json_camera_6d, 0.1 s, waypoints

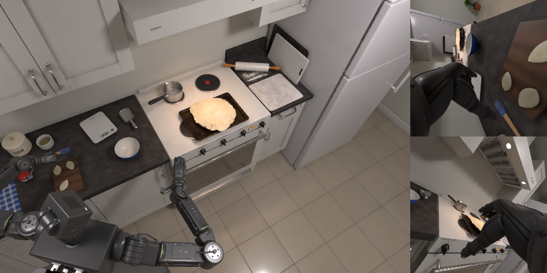R -150 163 1441, -12 -6 99, 4 -100 -5, 81, tips 13 -11 103, 18 89 104, 3 89 105, -11 90 102, -23 87 86. L -831 129 1530, -18 3 98, -96 21 -18, 61, tips 13 11 103, 13 -89 104, 5 -37 62, -9 -34 56, -18 -33 50. Base. Camera 1465, 0 -58 -82
{"right": {"position": [-0.150, 0.163, 1.441], "rotation": [-0.992, -0.033, -0.120, 0.040, -0.998, -0.053], "gripper": 0.081, "thumb": [0.013, -0.011, 0.103], "index": [0.018, 0.089, 0.104], "middle": [0.003, 0.089, 0.105], "ring": [-0.011, 0.090, 0.102], "little": [-0.023, 0.087, 0.086]}, "left": {"position": [-0.831, 0.129, 1.530], "rotation": [0.208, 0.978, 0.011, -0.961, 0.206, -0.185], "gripper": 0.061, "thumb": [0.013, 0.011, 0.103], "index": [0.013, -0.089, 0.104], "middle": [0.005, -0.037, 0.062], "ring": [-0.009, -0.034, 0.056], "little": [-0.018, -0.033, 0.050]}, "base": [0.000, 0.000, 0.000]}

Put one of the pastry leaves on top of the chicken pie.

{"right": {"position": [-0.150, 0.163, 1.441], "rotation": [-0.992, -0.033, -0.120, 0.040, -0.998, -0.053], "gripper": 0.081, "thumb": [0.013, -0.011, 0.103], "index": [0.018, 0.089, 0.104], "middle": [0.003, 0.089, 0.105], "ring": [-0.011, 0.090, 0.102], "little": [-0.023, 0.088, 0.085]}, "left": {"position": [-0.836, 0.135, 1.539], "rotation": [0.215, 0.977, -0.016, -0.961, 0.209, -0.180], "gripper": 0.047, "thumb": [0.013, -0.001, 0.100], "index": [0.013, -0.080, 0.104], "middle": [0.005, -0.037, 0.062], "ring": [-0.009, -0.034, 0.055], "little": [-0.018, -0.033, 0.050]}, "base": [0.000, 0.000, 0.000]}
